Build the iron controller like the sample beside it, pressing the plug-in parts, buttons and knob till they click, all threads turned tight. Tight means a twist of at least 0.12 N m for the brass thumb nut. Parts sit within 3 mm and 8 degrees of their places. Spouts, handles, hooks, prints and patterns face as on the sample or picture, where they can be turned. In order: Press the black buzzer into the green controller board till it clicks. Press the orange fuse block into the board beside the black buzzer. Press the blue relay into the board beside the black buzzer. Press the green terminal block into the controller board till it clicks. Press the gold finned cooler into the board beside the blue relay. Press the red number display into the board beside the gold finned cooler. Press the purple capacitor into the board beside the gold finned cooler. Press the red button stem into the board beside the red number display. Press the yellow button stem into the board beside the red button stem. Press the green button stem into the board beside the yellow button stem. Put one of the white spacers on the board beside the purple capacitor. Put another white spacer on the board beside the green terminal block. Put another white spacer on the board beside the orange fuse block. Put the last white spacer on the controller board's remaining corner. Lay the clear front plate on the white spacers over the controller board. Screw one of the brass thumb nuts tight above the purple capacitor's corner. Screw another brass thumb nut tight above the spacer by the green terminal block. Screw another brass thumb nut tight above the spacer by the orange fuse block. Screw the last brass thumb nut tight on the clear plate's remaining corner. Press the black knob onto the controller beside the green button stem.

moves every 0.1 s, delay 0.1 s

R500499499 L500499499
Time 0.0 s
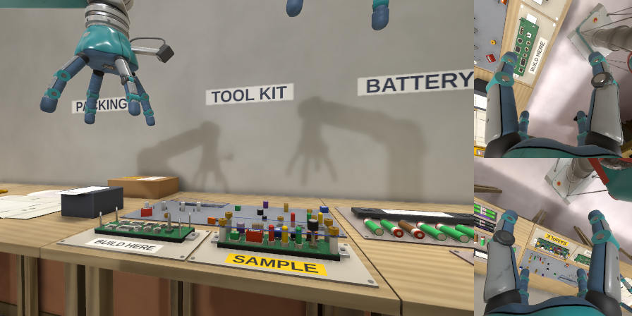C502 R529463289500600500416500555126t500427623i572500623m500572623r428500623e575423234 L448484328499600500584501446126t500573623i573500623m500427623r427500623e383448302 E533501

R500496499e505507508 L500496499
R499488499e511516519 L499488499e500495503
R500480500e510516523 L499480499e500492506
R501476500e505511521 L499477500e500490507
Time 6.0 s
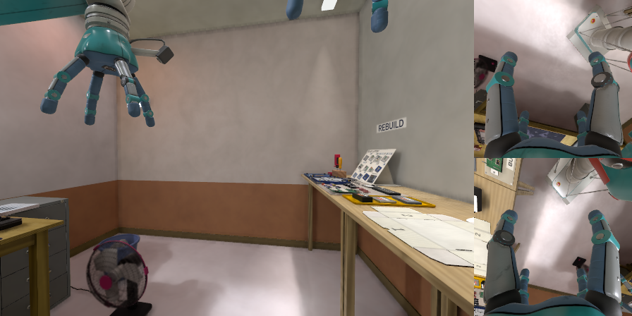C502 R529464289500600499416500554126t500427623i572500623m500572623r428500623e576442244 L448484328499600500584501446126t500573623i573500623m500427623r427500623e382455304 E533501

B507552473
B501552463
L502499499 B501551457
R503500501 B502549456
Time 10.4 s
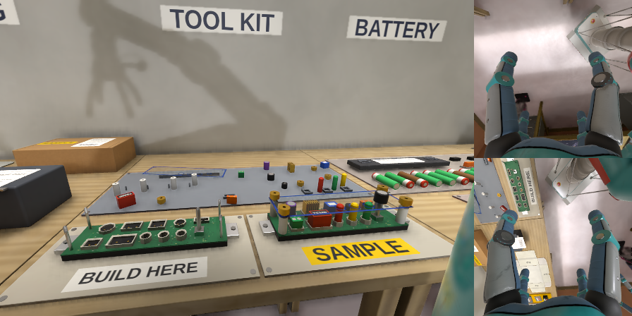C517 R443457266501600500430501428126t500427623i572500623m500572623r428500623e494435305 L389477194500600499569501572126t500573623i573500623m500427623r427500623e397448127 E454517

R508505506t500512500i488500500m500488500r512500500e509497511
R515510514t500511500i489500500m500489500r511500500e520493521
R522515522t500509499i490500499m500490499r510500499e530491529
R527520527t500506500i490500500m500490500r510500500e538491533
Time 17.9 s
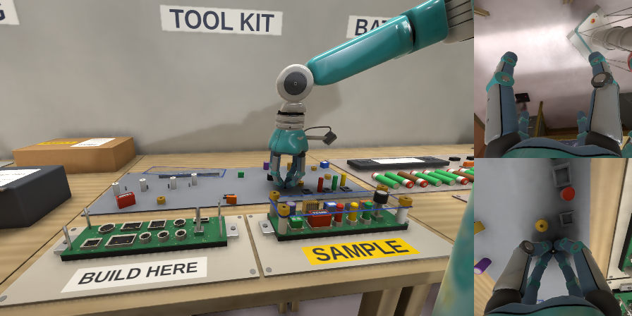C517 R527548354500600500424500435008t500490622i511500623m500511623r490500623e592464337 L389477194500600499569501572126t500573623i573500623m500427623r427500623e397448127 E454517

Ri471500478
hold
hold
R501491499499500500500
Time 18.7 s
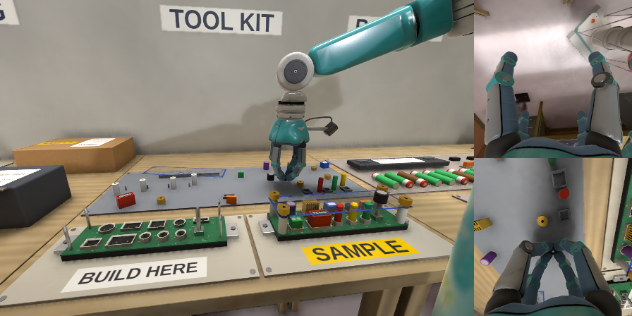C517 R527540354500600500424500435007t500490622i511500623m500510622r490500623e593461336 L389477194500600499569501572126t500573623i573500623m500427623r427500623e397448127 E454517

R468483475
R460492470500501500500e470507517
R459497468500502500500e463510518
R459499468e458510517
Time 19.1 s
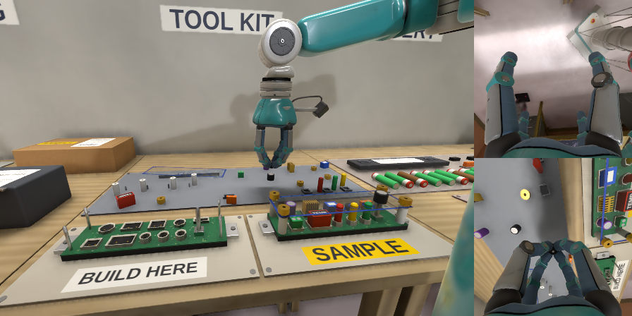C517 R515532344500600500423500436007t500490622i511500623m500510622r490500623e586462339 L389477194500600499570501572126t500573623i573500623m500427623r427500623e397448127 E454517

R458499468500501500500e455510515
R458499468500502500500e453513513
R459499468e453513510
R459499468500501501500e451510506
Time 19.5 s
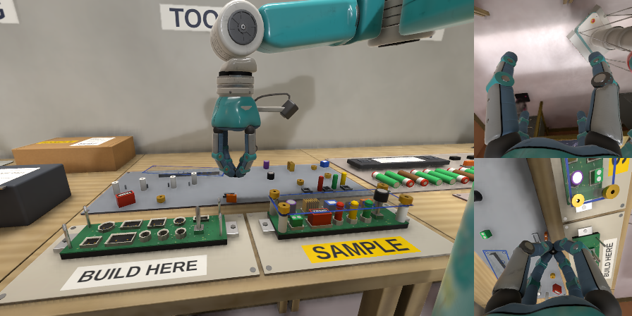C517 R496532330501600500422501438007t500490622i511500623m500510622r490500623e566466346 L389477194500600499570501572126t500573623i573500623m500427623r427500623e397448127 E454517

R460501469500501501500e449508501
R467511475
R478521482499501500500
R490521491
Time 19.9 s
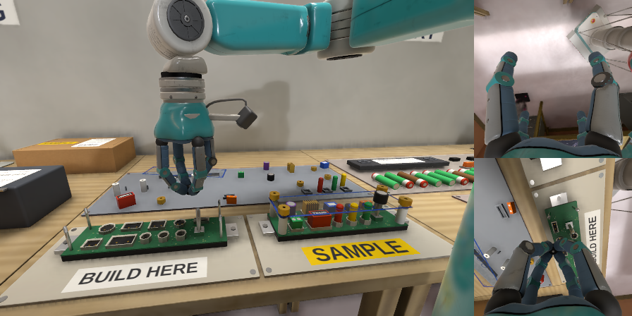C517 R480534318500600500421500439007t500490622i511500623m500510622r490500623e546471347 L389478194500600499569501572126t500573623i573500623m500427623r427500623e397448127 E454517

R498517497
R500509500
hold
hold
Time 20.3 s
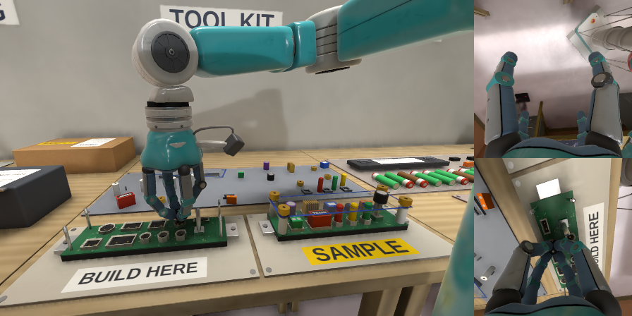C517 R477542315500600499421500439007t500490622i511500623m500510622r490500623e541476347 L389477194500600499569501572126t500573623i573500623m500427623r427500623e397448127 E454517

R501498499
hold
hold
hold
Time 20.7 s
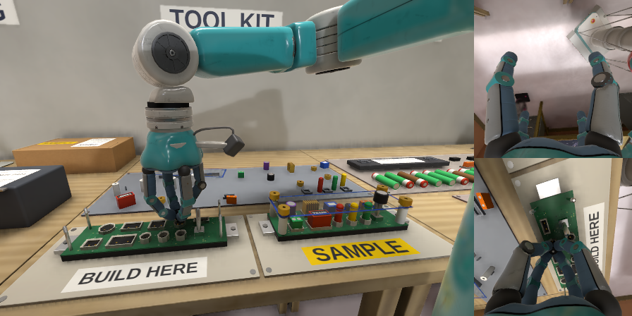C517 R477542315500600499421500439007t500490622i511500623m500510622r490500623e541476347 L389477194500600499569501572126t500573623i573500623m500427623r427500623e397448127 E454517

hold
R501500500501500500500
R501501499
R500502499
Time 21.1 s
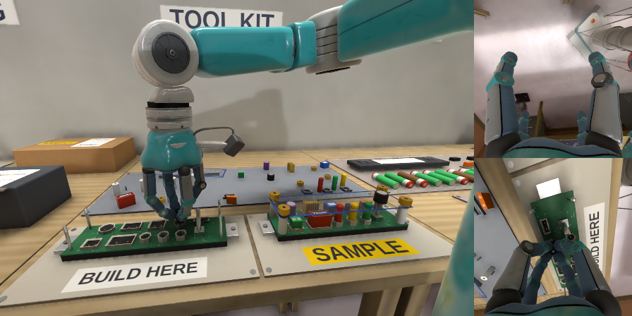C517 R477542315500600500421500439007t500490622i511500623m500510622r490500623e541476347 L389477194500600499569501572126t500573623i573500623m500427623r427500623e397448127 E454517

R500502500
R501502500
R501502499
R500502499
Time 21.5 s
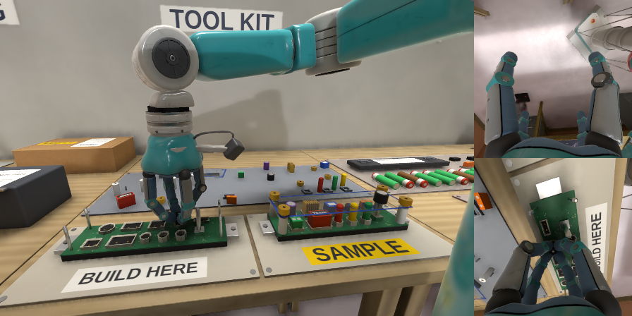C517 R477544315500600500421500439007t500490622i511500623m500510622r490500623e541477347 L389477194500600499569501572126t500573623i573500623m500427623r427500623e397448127 E454517

R500502499
R501501500
hold
hold
